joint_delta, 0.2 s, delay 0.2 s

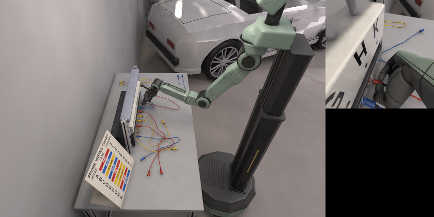R joints 8 24 78 -10 -74 83, 743 -100 864, 38 40 -83, 21 -92 -34, 0, tips 21 40 129, 25 66 131, 8 54 76, -14 52 67. Torso joints 702. Base. Camera 274 1068 1977, 19 -71 -68, -97 -24 -1

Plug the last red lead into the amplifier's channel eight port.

R496513480498509506499t504518490i504482488m500500499r500500501 B500500500
